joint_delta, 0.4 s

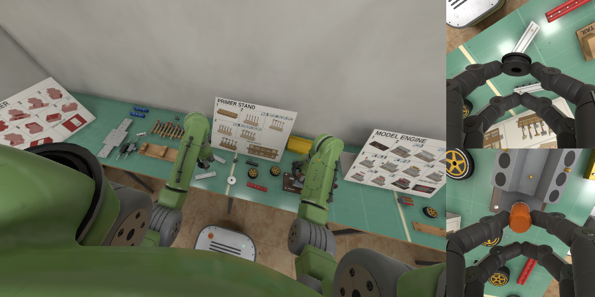R joints 8 -14 54 65 132 131 -74, 476 -253 127, 1 0 -100, -95 -31 -1, 16, tips 19 -16 146, 18 16 146, -18 6 142, -18 -5 142. L joints -2 -39 76 75 58 -146 -60, 401 189 191, 0 1 -100, 51 86 1, 26, tips 18 16 147, 18 -26 147, -18 -6 144, -18 7 144. Torso joints 820. Base. Camera 98 17 852, 50 13 -85, 26 -97 0

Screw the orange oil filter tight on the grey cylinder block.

R498574410531475533975485t500516494i500476489m500488494r500512494 L500500500499500500500485t500491497i500514496m500506497r500494497 B500500500
